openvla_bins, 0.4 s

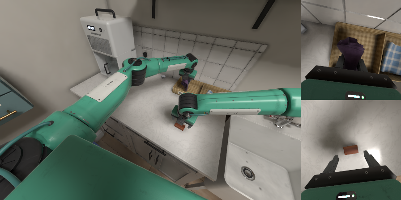R 174 124 576, 14 51 85, 82 43 -39, 82. L 282 -150 805, 20 41 89, 84 39 -37, 34. Base. Head 22 46. Camera 576, 0 -69 -72

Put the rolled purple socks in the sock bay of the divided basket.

128 128 128 128 128 128 191 149 164 148 128 128 128 79 128 128 128 128 128
